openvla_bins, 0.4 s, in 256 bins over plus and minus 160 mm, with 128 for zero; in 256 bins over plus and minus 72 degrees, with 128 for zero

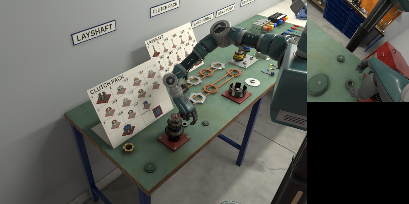R 169 85 1299, 3 79 62, 72 41 -56, 55, tips 15 12 124, 23 82 125, 6 82 125, -10 40 66, -21 39 60. Base. Camera 930, -1 -78 -62

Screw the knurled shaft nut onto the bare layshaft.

125 134 137 128 131 131 147 128 128 128 128 128 128 128 128 128 128 128 128 128 128 128 128 128 128
